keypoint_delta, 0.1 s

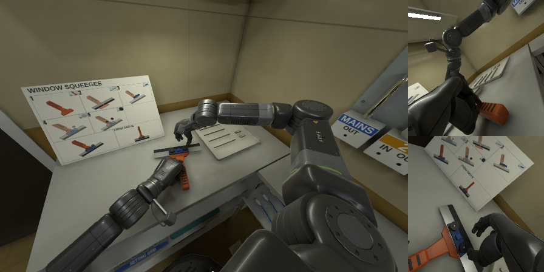R -58 442 450, 0 100 0, -75 0 66, 34, tips 15 22 124, 24 71 125, 6 71 125, -10 41 66, -21 39 60. L -50 470 307, 29 78 55, -37 62 -69, 0, tips 21 -44 80, 19 -51 126, 6 -44 74, -10 -40 66, -22 -39 60. Base. Head -39 36. Camera 1301, 5 67 74, 100 -8 0

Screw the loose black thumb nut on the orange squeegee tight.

R501501494497500502504500496t500500500i500500500m500500500r500500500l500500501 L502514502498504495498505496t501501500i500514495m500500501r500500500l500500500 B500500500
